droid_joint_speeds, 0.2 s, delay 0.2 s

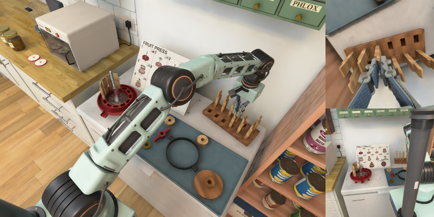R joints 10 62 -29 47 27 72 -16, 674 -254 141, 7 -2 -100, 29 96 0, 6. Torso joints 406. Base. Camera 27 -236 815, 55 32 -77, 51 -86 1

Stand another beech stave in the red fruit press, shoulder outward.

[-0.35, -0.43, -0.07, 0.72, -0.06, -0.24, 0.18, 1.00, 0.000, 0.000, 0.000, 0.00]
